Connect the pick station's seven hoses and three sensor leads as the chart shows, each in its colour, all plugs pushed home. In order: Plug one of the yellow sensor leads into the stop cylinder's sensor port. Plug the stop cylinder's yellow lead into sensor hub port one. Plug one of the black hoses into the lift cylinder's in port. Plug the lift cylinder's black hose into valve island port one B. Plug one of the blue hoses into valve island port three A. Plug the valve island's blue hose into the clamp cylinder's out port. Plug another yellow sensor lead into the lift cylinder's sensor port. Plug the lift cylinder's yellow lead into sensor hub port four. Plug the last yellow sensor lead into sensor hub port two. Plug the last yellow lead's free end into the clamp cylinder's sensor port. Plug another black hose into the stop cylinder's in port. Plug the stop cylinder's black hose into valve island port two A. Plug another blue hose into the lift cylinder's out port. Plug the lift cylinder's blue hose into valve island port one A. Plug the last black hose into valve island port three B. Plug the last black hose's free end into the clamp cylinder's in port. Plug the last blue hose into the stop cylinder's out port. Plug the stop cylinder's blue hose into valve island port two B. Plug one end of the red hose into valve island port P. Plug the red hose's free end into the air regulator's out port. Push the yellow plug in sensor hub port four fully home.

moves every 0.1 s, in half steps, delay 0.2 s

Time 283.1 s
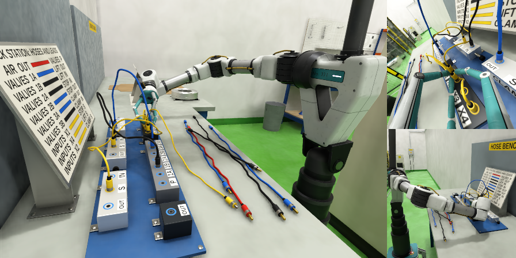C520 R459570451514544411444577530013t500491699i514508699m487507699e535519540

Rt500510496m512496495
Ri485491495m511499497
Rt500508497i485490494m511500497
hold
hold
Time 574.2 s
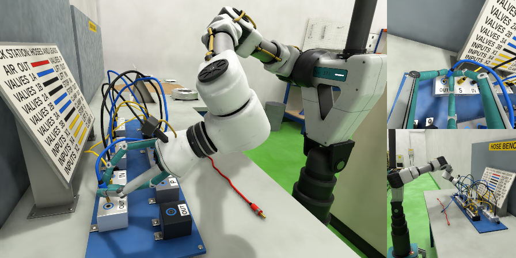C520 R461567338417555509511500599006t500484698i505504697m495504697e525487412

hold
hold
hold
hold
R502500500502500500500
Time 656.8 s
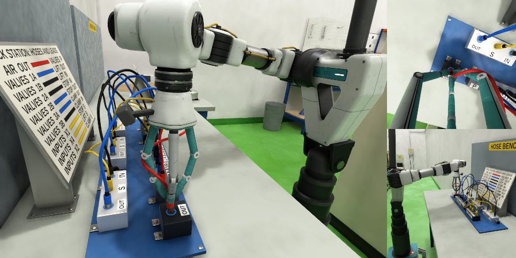C520 R493567336500600500485500599008t500488700i509505700m491505699e517498422

Rt500502499i499499500m501499500
Rt500509497i491494497m508495496
hold
R506500498
R508500496t500508497i490494496m509495496
R508504496t500509497i489493495m510494496
R506508496t500510496i487492494m511493495
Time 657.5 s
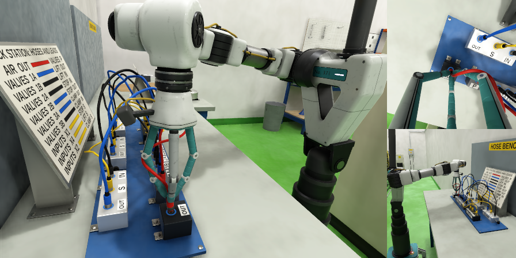C520 R493567336500600500485500599004t500490699i508505699m495503699e517498422

Rt500511496i486491494m513492494
Rt500512496i485491494m514492494
Rt500513495i483490493m515491493
Rt500514495i482489492m516490492
Rt500515494i481488491m518489491
Rt500516494i480487490m519489491
R506506498t500517493i478487489m520488490
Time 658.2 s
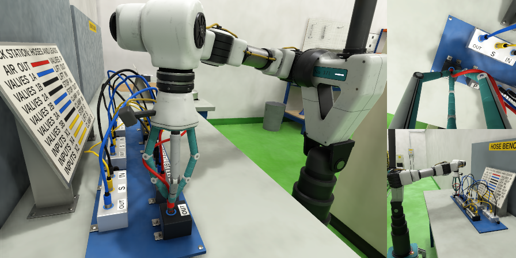C520 R494567335500600500485500599003t500491699i508505699m495503698e517498421

R508506500t500518493i477486489m521487490
R510508501t500519493i476485488m522486489
Rt500520492i474484487m523486488
Rt500521491i473483486m525485487
Rt500522491i472483485m526484486
Rt500523490i470482484m527484485
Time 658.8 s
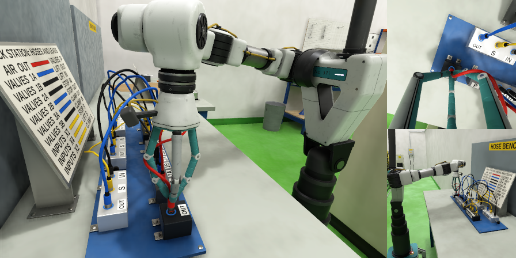C520 R494567335499600500485500599002t500492698i508505699m496503698e517498422

Rt500524490i469481483m528483484
Rt500524489i468481482m529482483
Rt500525488i467480481m531482482
Rt500526488i465479480m532481481
R508506496t500527488i464478480m533480481
R510508497t500528487i463478478m534479479
R512510497i462477477m535479478
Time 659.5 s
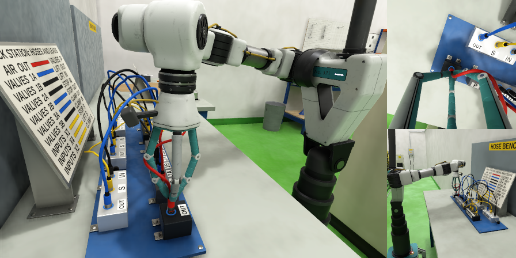C520 R494567336499600500485500599002t500493698i508506699m496503698e517498422

R510514497t500530486i460476476m536478477
R508516496t500530485i459476475m537477476
R508520496t500531485i458475474m538477475
R508522496t500532484i457474473m539476474
R508524494t500533483i456474472m540475473
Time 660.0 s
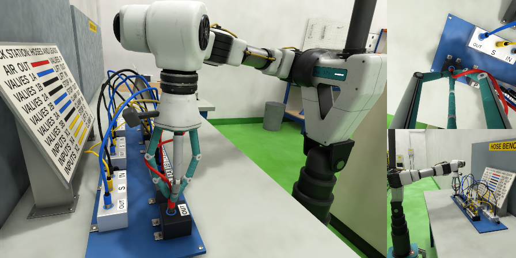C520 R495568336499600500485500599001t500493697i509506699m497503698e516498422

R508526494t500534483i455473471m541475472
R508528494t500535482i454472470m542474471
R506526496t500536482i452472469m543473470
hold
hold
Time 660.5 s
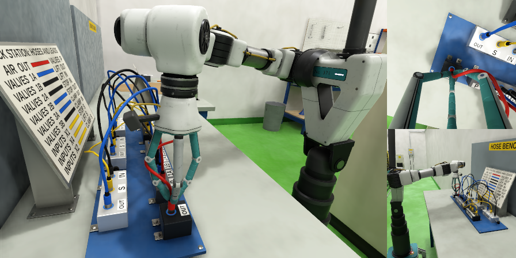C520 R495569336499600500485499599002t500494697i509506699m497504698e517498422

hold
R508512496t500531484i457474473m538476474
R508504496500498502500t500513494i477486488m518488489
R514500497497498520500t500491501i502500499m493502500
R522496499492498546500t500483502i511506501m483508502
R532490502486500577500t500482503i513507502m480510503
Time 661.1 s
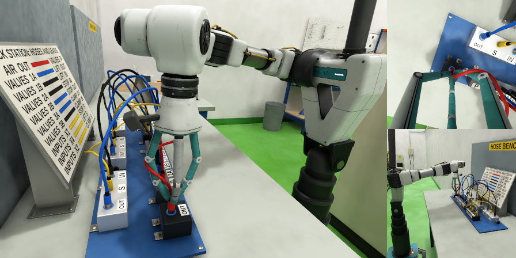C520 R495569336498600500485499599002t500493697i509506698m497504697e517498422

R540484506481500599500t500491502i512506502m488507502
R544472506483498587500t500499501i508504501m497501501
R544460506489498555500t500502500i503501500
R546446502t500503499i497498499m503498499
R548436501t500510497i486492496m512494496
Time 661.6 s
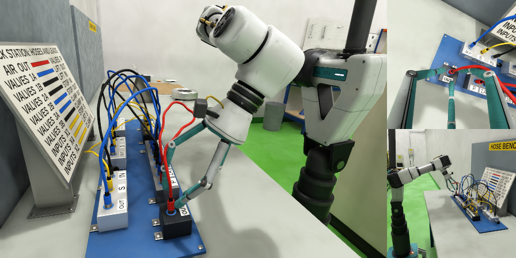C520 R498566335448585492484500599037t500476700i523513700m479512700e518484426

R564418497500502496500t500501500i498499500m502499500
R584398501499506488500t500498501i502501501
R595390513496516472500
R602392532492526454500
R599400549489534437500
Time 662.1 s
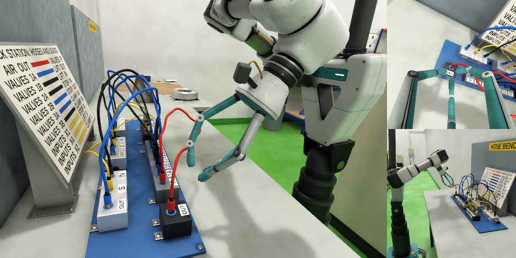C520 R509550335445583491486501599028t500479699i518510699m482510699e522473425

R595408563488536427500
R573424586488534433500
R544444615491532445500
R511466639498528464500
R486482653503526476500
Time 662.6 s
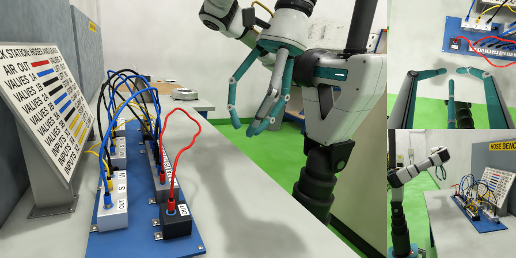C520 R530533347481598491510511599029t500479700i519511699m482510700e519471435

R472492657507522484500
R465498658509522488500
R463500658511520491500
R463500658510520493500e496520644
R460500656508520492500e506522649
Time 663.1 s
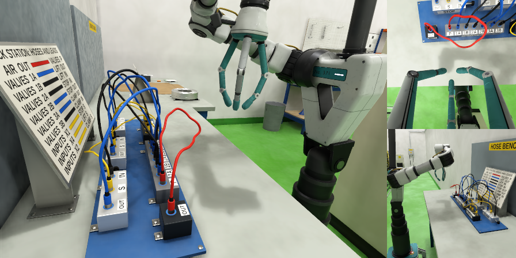C520 R527530378495600494528507596029t500479700i519511699m482510700e510475463

R456500654508520492500e514524647
R444504649506518494500
R430508642504518496500
R418514638504516498500
R411514633502516498500
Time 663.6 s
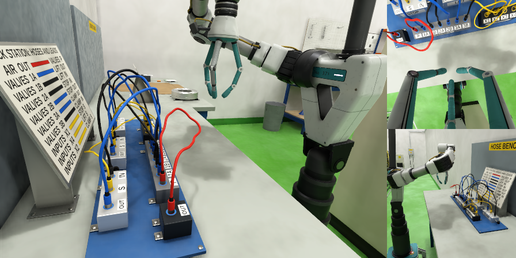C520 R518530409499600499541502591029t500479700i519511699m482510700e512479493

R407514631502516500500e544538615
R407514631502516500500
R407514631502516502500
R407516631502516502500
R405516631502516502500
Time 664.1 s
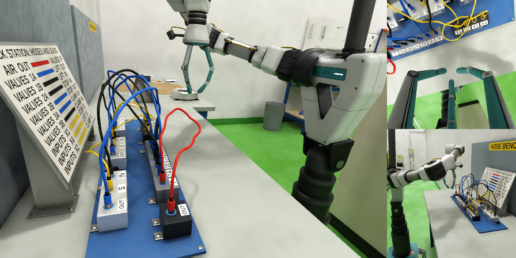C520 R500533437500600499551501586029t500479700i519511699m482510700e520488517

R403516629502516500500
R392520612502516500500
R377528588502514502500
R363536557502512502500e483506483
R354544532502510502500
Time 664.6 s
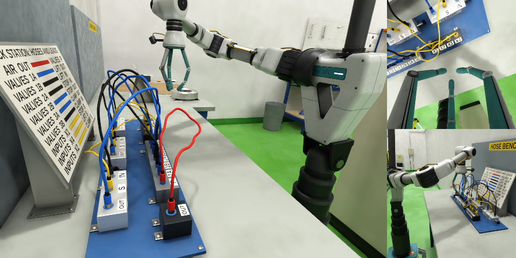C520 R480537462501600499560500580029t500479700i519511699m482510700e528494531

R371554517502508502500
R399566509
R440568503
R470560500
R488542497
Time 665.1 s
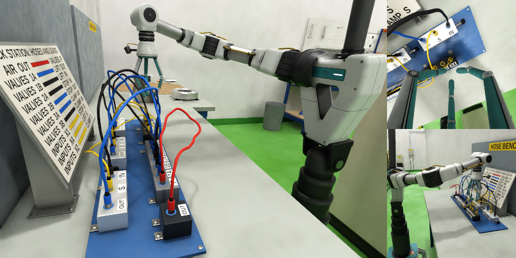C520 R454548469501600500565499576029t500479700i519511699m482510700e522496524

hold
R502508498500502502500
hold
R504498498
hold
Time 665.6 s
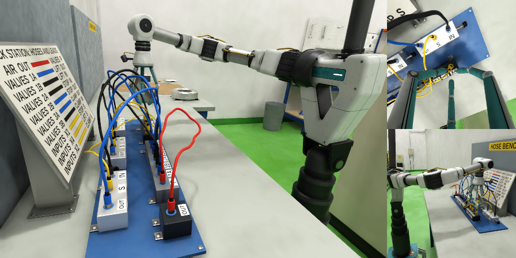C520 R451555470500600500566500575029t500479700i519511699m482510700e521499523

hold
hold
R504496496
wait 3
R504504496t500501500m501499500
R504512492t500503499i497498499m504498499
R507522490t500510497i489493496m512493496
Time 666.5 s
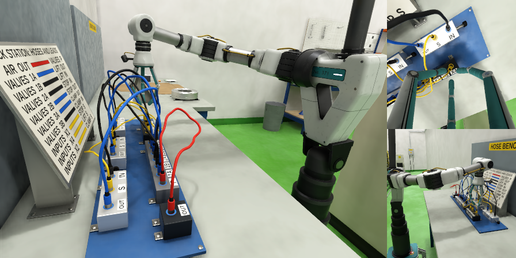C520 R452555469500600500566500575029t500479700i519511699m482510700e521499523

R509530488t500502500i498499500m502499500
R509534488t500497502i503502502m496503502
R507534490t500495502
R504532494
R504528496m499500500
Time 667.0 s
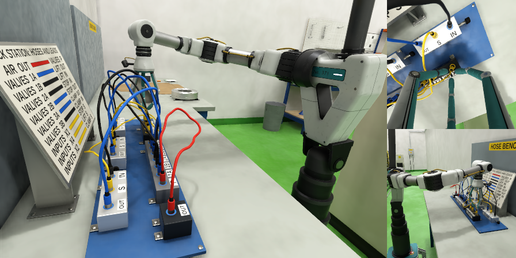C520 R452561468500600500566500575023t500482700i516509699m485509699e521501523

R502522498
R502514498
hold
R504502498
hold
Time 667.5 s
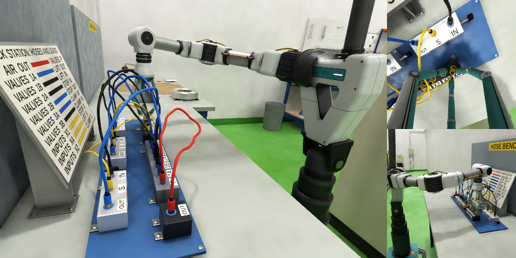C520 R452566467500600500566500575026t500481700i517510700m483509700e521503524

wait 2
R502500500t500501500i499500500m501499500
R502502502t500507498i492495497m509495497
Rt500503500i498499500m503499500
Rt500504501i497498501m503498501
Rt500503500i499499501m502499501
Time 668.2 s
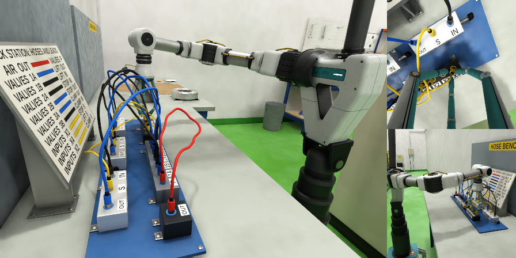C520 R453567467500600500566500575015t500485699i512507698m488506698e521503524

R502496498t500506500i496498500m504497500
Rt500505500i496498500m505497500
Rt500504500i496498500m504498500
Rt500500499i499500500m505497500
Rt500514494i483490492m518490491
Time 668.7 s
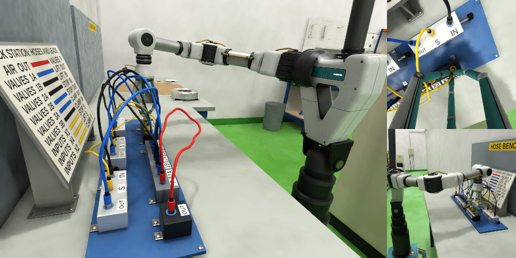C520 R452567467500600500566500575007t500491700i509506700m492504700e521503524

Rt500529486i466480480m534480479
Rt500539479i453473468m546473466
R502498502m545474468
R500498506t500537481
R500502506t500535482
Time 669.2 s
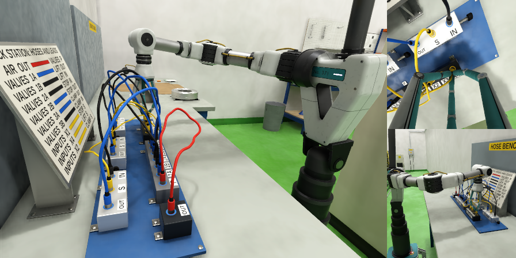C520 R452567468500600500566500575001t500495697i509505699m496504699e521503524

R500506502
hold
hold
hold
R498506494
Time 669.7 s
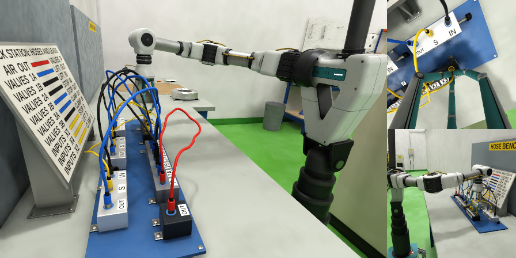C520 R453567469500600500566500575001t500496696i509506699m496504699e521504524

R498506492
hold
R500508492
R500508494
hold
hold
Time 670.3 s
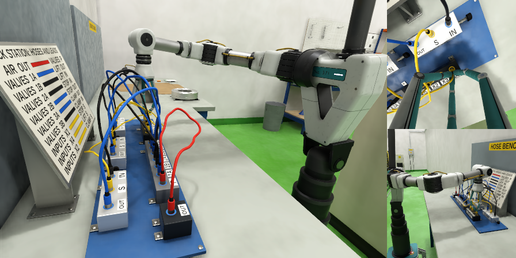C520 R452567468500600500566499575001t500496696i509506699m496504699e521504524

R500508492
hold
R503510490
R502512492
R502514494
R502516494
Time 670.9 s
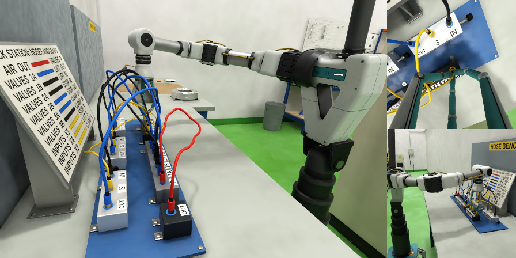C520 R452567468500600501566499575000t500498696i512506699m498504698e521504523

R502518494
R502520494
R504522496
R504520496
hold
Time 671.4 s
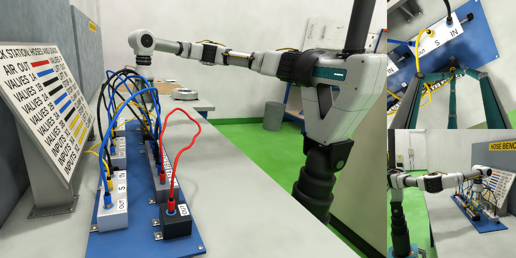C520 R452568468500600501566500575001t500498696i512505699m499505698e521504523

hold
R502510496
R502502496
R506500494
R508500492
R510504493
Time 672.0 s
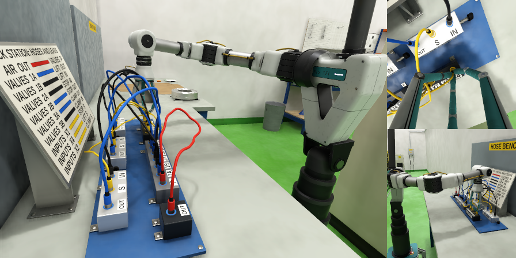C520 R452568468499600501566500575001t500498695i512505699m500505698e521504523

R508508492
R506512494
R502514494t500525487i450477469m528472476
R505510484t500517491i456486475m516474483
R507510482t500515493i465492482m512476487
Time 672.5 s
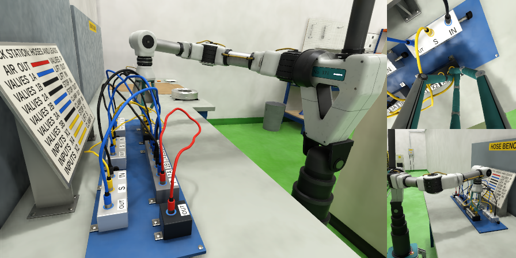C520 R453569469500600501567499575018t500513689i506492694m523504688e521504524

R504510494t500512495i480501493m504481494
R504512500t500513494i480501492m504481494
Rt500513494i479500490m505481493
Rt500514493i478499489m505481493
Rm505481492
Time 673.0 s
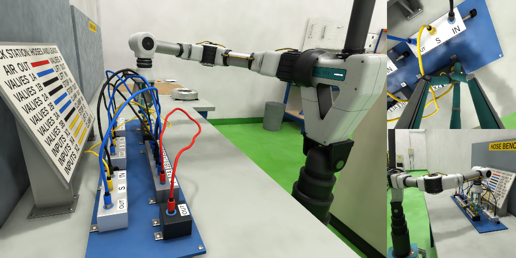C520 R453570466500600500566500575043t500521687i482478683m535496680e521505524

Rt500514493i478498488m505481492
Rt500514492
Rt500514492i478498487m505481492
Ri481495488m507488493
R504504498t500502498i492501496m497494501
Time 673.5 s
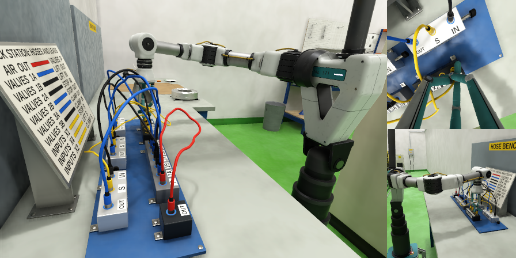C520 R453571467500600500566500575048t500523688i480478684m538494680e521505524

R502498500t500478508i518515510m472508514e500494500
R500484506t500468512i538527517m455518520
R497468512t500458513i541530517m448522521
R495466512t500461509i531528509m453519512
Rt500468505i521525505m462511507
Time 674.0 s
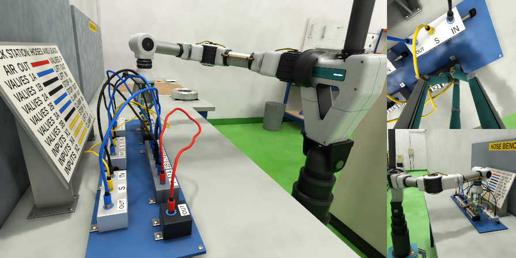C520 R453571467500600500566500575021t500511692i496484691m522502688e521504524

R500490504t500497500i501510501m489496501
Rt500508499i492500499m505490499
Rt500510499i490495499m510491499
hold
hold
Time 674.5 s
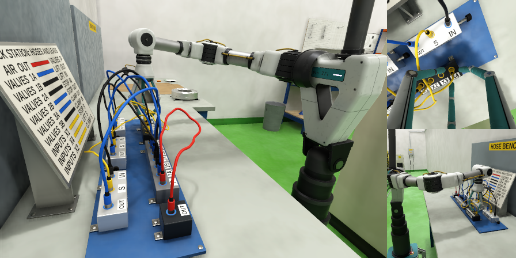C520 R452567469500600500566500575037t500477700i522514700m477513700e521503525

Ri499499500
R504500500t500502499i497498499m503499499
R504504500t500506498i492495497m509495497
R504508502t500504500i496498500m504498500
Rt500502501i498499501m502499501
Rt500502501i499499501m502499501
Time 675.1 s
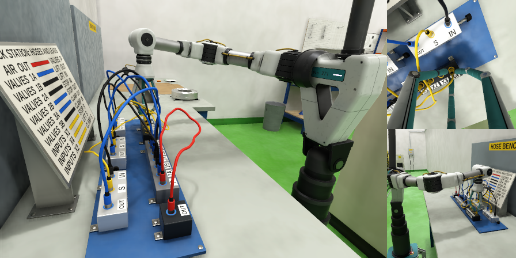C520 R452567469500600500566500575017t500484698i513507698m487507698e522503525

Rt500504500i497498500m504498500
Rt500504500i496498500m504498500
Rt500504500m504498500
Rt500504500i500501500m500500501
R502498498t500512495i484491493m516491493
